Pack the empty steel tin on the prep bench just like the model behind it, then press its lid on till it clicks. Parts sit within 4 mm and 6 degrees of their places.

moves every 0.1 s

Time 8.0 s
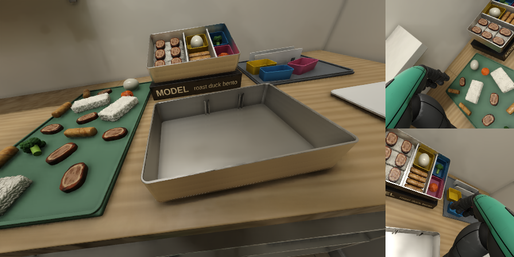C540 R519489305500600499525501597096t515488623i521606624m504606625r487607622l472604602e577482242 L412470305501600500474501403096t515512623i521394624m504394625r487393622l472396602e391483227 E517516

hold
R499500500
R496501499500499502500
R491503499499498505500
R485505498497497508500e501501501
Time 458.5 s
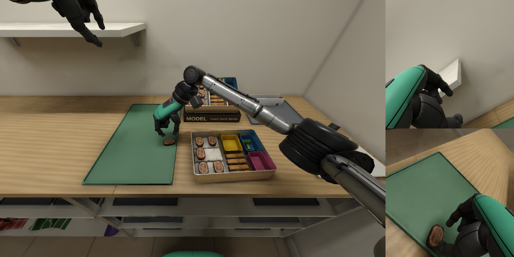C542 R477585334499600499402499479014t515526625i515566625m507544575r490541566l478539559e565554294 L444509342500582558503558419020t516478624i515428626m506457574r490460566l479461560e380518250 E500534

R500495499t500505500i500496500
R500491499t500505500i500496500
R500487500t500504500i500496500
R499487500t500494500i500506500
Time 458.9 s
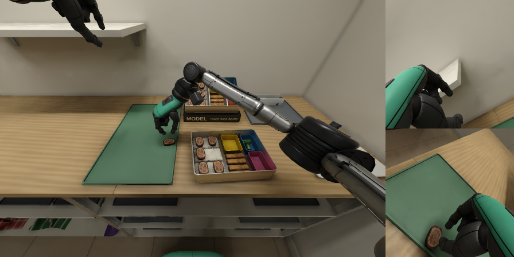C542 R477582334499600499402499479006t516532625i515562625m507544575r490541566l478539559e565553294 L444509342500582558503558419020t516478624i515428626m506457574r490460566l479461560e380518250 E500534

R497492500500498500500t499487500i499513500
R497497500500497500500t500482500i500518500
Rt500482500i500518500
hold
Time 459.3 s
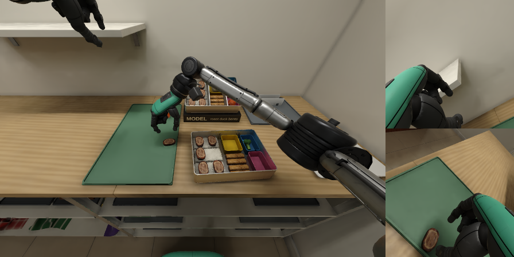C542 R476580334499600499403499477032t515515625i515579625m507544575r490541566l478539559e564551295 L444509342500582558503558419020t516478624i515428626m506457574r490460566l479461560e380518250 E500534

R500500500
hold
hold
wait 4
R502506500500500501500
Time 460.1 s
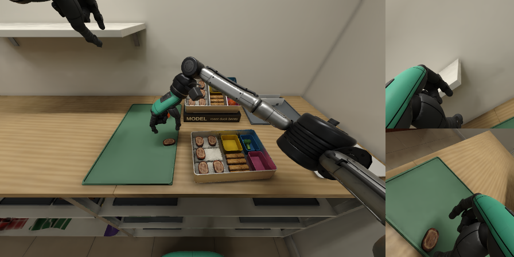C542 R476580334499600499403499477041t515508625i515585625m507544575r490541566l478539559e563551295 L444509342500582558503558419020t516478624i515428626m506457574r490460566l479461560e380518250 E500534

R504513500
R504519500500501501500
R502522500
R500524499
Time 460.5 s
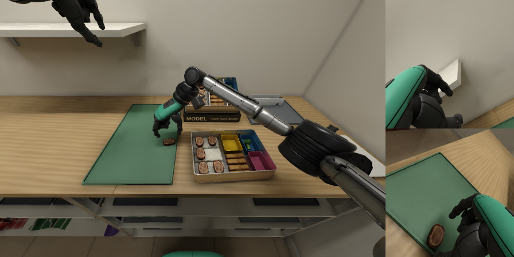C542 R477587334498600499403498478041t515508625i515585625m507544575r490541566l478539559e565556293 L444509342500582558503558419020t516478624i515428626m506457574r490460566l479461560e380518250 E500534

R500523500
R500519500
R500513500
R500507499
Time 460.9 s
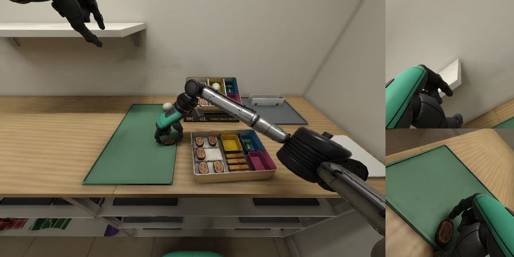C542 R477595334498600498403498478041t515508625i515585625m507544575r490541566l478539559e565559292 L444509342500582558503558419020t516478624i515428626m506457574r490460566l479461560e380518250 E500534

hold
hold
Rt500503500i500497500
Rt500505500i500494500
Rt500505500
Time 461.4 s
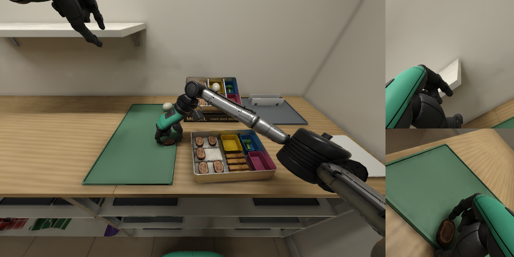C542 R477595334498600499403497478037t515512625i515583625m507544575r490541566l478539559e565560292 L444509342500582558503558419020t516478624i515428626m506457574r490460566l479461560e380518250 E500534

Rt500504500i500495500
Rt500503500i500495500
Ri500495500
Rt500498500i500495500
Rt500501500i500499500
Ri500499500m500499498r500500499l501501499
Ri500498500r500500498
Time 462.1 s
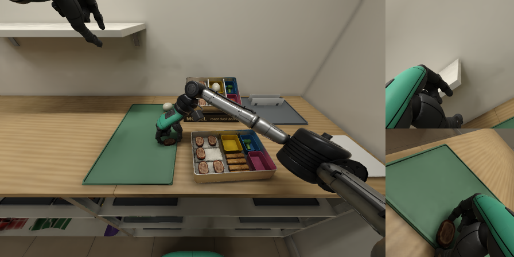C542 R477595334498600499403498478034t515513625i515579625m507544574r490541566l478539559e565560292 L444509342500582558503558419020t516478624i515428626m506457574r490460566l479461560e380518250 E500534

Rt500502500m500500497l501501498
Rr500500498
hold
R500499500
R500494500
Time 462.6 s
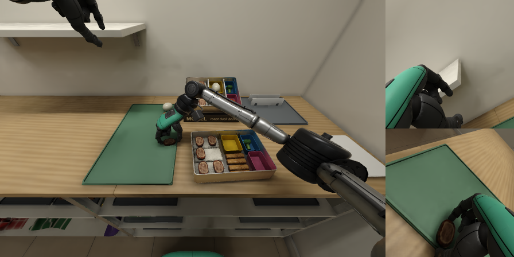C542 R477595334498600499403498478033t515514625i515580625m507544571r490541564l479540557e565560292 L444509342500582558503558419020t516478624i515428626m506457574r490460566l479461560e380518250 E500534

R500487500i501497500
R500479500500500499500t500502500e499487504
R499474500i500497500e499484505
R499481500t500502500
